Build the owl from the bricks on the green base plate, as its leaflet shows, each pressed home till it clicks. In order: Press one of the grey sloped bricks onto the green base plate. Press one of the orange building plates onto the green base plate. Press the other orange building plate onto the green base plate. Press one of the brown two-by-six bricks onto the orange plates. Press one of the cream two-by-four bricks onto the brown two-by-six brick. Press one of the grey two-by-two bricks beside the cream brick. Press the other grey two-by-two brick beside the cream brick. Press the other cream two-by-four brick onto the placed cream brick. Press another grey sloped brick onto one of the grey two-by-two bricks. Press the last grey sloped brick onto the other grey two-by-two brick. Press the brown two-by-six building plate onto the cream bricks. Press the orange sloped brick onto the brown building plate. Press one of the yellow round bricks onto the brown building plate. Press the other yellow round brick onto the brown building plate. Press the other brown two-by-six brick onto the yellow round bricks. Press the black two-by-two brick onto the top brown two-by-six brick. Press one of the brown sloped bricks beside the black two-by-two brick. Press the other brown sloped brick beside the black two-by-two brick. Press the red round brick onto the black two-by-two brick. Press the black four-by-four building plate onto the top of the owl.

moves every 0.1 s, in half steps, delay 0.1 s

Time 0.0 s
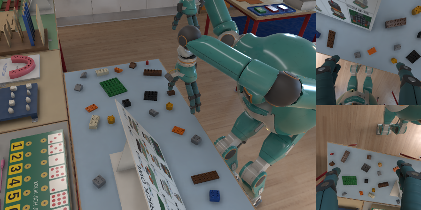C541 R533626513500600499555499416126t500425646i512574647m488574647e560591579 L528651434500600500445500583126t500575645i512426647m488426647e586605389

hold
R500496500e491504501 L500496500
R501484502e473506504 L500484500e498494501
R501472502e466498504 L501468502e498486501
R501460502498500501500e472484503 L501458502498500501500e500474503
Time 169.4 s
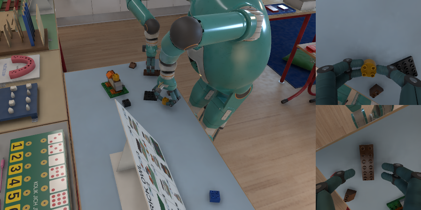C541 R500693546500600500497500400056t500463635i512536636m488535636e471618613 L513692482500600500414499551024t500523629i512482631m488482631e524582428

L412410553499458498500i500512495e484444546
L405418560499454498500i500512494m500512494e477460553
L403436560500454500500e472478554
L401458561500452500500t500487493i500513493m500513493e465496562
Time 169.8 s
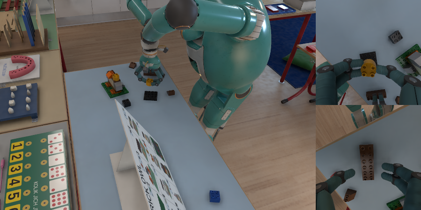C541 R500693546500600500497500400056t500463635i512536636m488535636e472618613 L492674495500600500402500519024t500523629i512482631m488482631e519573440

L400474559500452500500t500486493e462510567
L403490560501452502500m500514493e459522573
L403500560501452502500t500485493i500514493
L401500558501454502500t500484492i500515492m500515492
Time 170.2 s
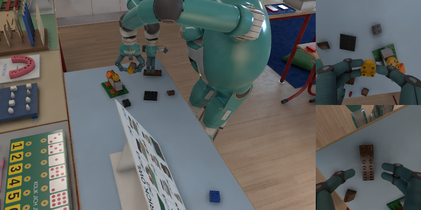C541 R500693546500600500497500400056t500463635i512536636m488535636e472618613 L471671508500600500402500482023t500523629i512482631m488482631e511578456

L408500553498458501500t500483491i500516491m500516491
L424500545498464501500
L438502534500472503500
L459504522500480503500
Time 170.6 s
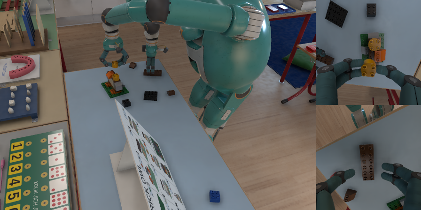C541 R500693546500600500497500400056t500463635i512536636m488535636e472618613 L454671518500600499410500456023t500523629i512482631m488482631e506586472

L477510512501488502500
L489516505
L496520501
L499512498
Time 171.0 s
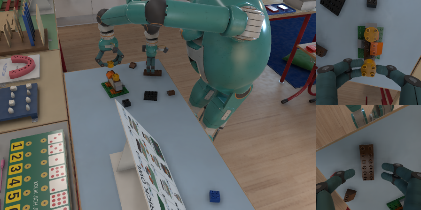C541 R500693546500600500497500400056t500463635i512536636m488535636e472618613 L450674520500600500413500451023t500523629i512482631m488482631e505590476

hold
hold
L500506500497496500500
L499514498496492498500
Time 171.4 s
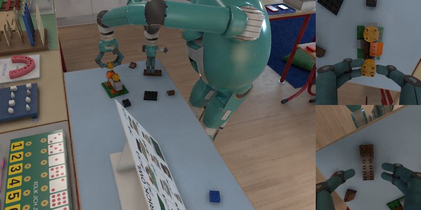C541 R500693546500600500497500400056t500463635i512536636m488535636e472618613 L450675520500600499413499450023t500523629i512482631m488482631e505590476

L499520498
L500520497499498498500
L500516497
L499508498
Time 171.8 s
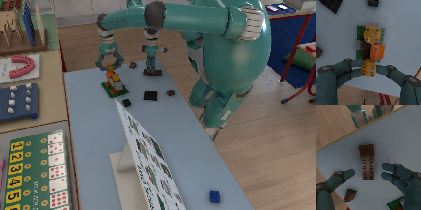C541 R500693546500600500497500400056t500463635i512536636m488535636e472618613 L450679519501600498414500448023t500523629i512482631m488482631e505594478

L500504500
hold
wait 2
L502500499
L500502497500498500500
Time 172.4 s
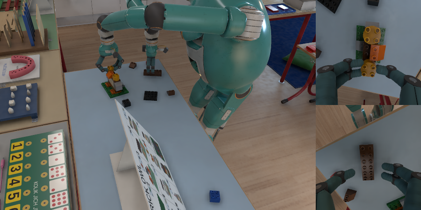C541 R500693546500600500497500400056t500463635i512536636m488535636e472618613 L450680519501600498414500448023t500523629i512482631m488482631e505594478

L500502497
L502504499t500484492
L502504499
L502506499
